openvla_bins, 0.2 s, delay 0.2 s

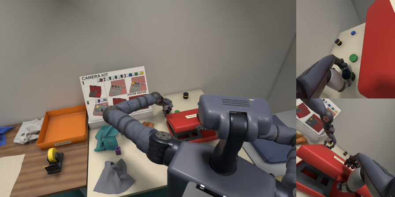R 304 135 1085, 0 51 86, -21 -84 50, 61, tips 15 9 125, 21 84 125, 4 84 125, -13 85 121, -27 87 109. L 133 93 1330, 7 76 64, -62 54 -57, 27, tips 15 -25 124, 24 -67 126, 6 -67 125, -10 -40 61, -21 -40 56. Base. Camera 977, -7 -76 -64

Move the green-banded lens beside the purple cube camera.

128 128 128 128 128 128 152 128 129 127 128 128 128 128 128 128 128 128 128 128 128 128 128 126 127 128 128 128 32 128 128 128 128 128 128 128 128 128 128 128 127 128 128 127 128 128 128
